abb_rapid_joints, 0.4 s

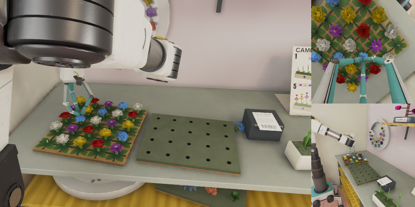R joints 61 18 -82 98 62 -92 -21, 527 34 72, 0 0 -100, -14 99 0, 2, tips 0 -9 197, 6 3 196, -5 3 196. Torso joints 420. Base. Camera -250 -329 604, 85 7 -52, 9 -100 1
MoveAbsJ [61.1,17.9,-82.1,97.6,61.7,-91.9,-21.0], vmax, fine, tool0;
g_MoveTo 2.1;
Set_thumb [0.0,-9.4,196.9];
Set_index [6.3,3.5,196.2];
Set_middle [-5.0,2.8,195.7];
Set_torso [420.4];
Set_base [0.0,0.0,0.0];

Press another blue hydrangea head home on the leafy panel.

MoveAbsJ [60.5,17.7,-82.5,96.7,61.2,-91.1,-21.5], vmax, fine, tool0;
g_MoveTo 12.4;
Set_thumb [0.0,-12.6,199.3];
Set_index [11.0,5.9,199.5];
Set_middle [-10.8,6.6,199.1];
Set_base [0.0,0.1,0.0];
